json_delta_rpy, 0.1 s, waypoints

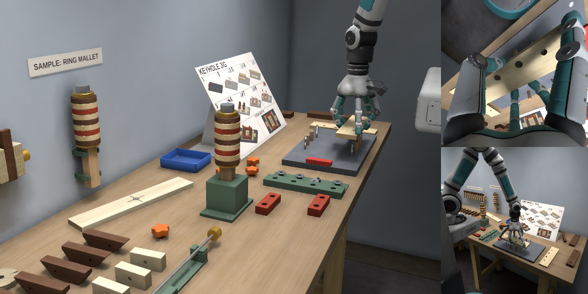R 352 -234 938, 0 1 -100, 100 0 0, 58, tips 0 -37 147, 102 -34 138, 20 30 146, -21 30 146, -101 -34 138. Base. Camera 129 1112 1309, 42 -85 -32, -90 -44 -1

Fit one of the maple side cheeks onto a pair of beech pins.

{"arm": {"position": {"x": 0.2, "y": -5.5, "z": -13.4}, "rotation": {"roll": -0.5, "pitch": 0.1, "yaw": 0.0}, "grip": 0.28, "thumb": {"thumb_x": 0.0, "thumb_y": 27.7, "thumb_z": -13.1}, "index": {"index_x": -4.9, "index_y": 1.8, "index_z": 3.4}, "middle": {"middle_x": -4.0, "middle_y": -24.0, "middle_z": -9.0}, "ring": {"ring_x": 5.0, "ring_y": -22.0, "ring_z": -9.0}, "little": {"little_x": 4.9, "little_y": 2.1, "little_z": 3.4}}, "base": {"forward": -0.3, "left": 0.7, "turn_left": 0.0}}
